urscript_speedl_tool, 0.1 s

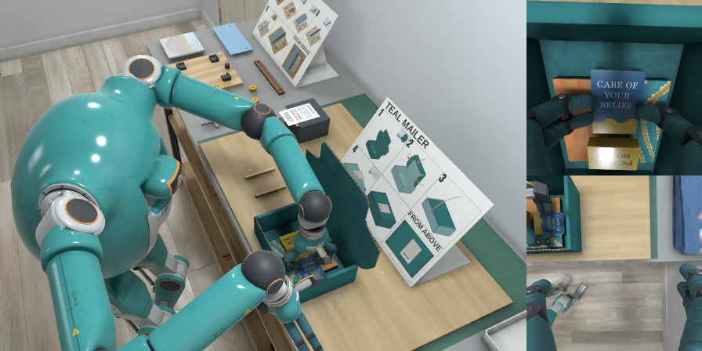R 64 893 433, 27 95 14, 41 1 -91, 126, tips 0 -86 139, 12 84 141, -12 85 140. L 117 1051 657, 0 100 1, -93 1 -38, 49, tips 0 36 133, 12 -31 131, -12 -31 132. Base. Camera 1091, 0 74 68, 100 0 0

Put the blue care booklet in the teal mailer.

speedl(in_tool([0.000, 0.000, 0.000, 0.00, 0.00, 0.00]), a=5) # right
rq_move(0) # right
set_thumb([0.000, 0.000, 0.000]) # right
set_index([0.000, 0.000, 0.000]) # right
set_middle([0.000, 0.000, 0.000]) # right
speedl(in_tool([0.000, 0.000, -0.017, 0.00, 0.00, 0.00]), a=5) # left
rq_move(139) # left
set_thumb([0.000, 0.018, 0.020]) # left
set_index([0.000, -0.035, 0.040]) # left
set_middle([0.000, -0.031, 0.043]) # left
set_base([0.000, 0.000, 0.00])
